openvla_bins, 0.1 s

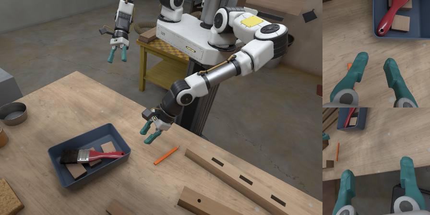R -195 -211 868, -13 99 -9, -84 -6 54, 72. L -50 95 665, -59 72 35, -40 -65 65, 26. Camera 630, 10 -73 -67

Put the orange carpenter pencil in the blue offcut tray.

128 128 128 128 128 128 255 145 129 135 130 121 121 92
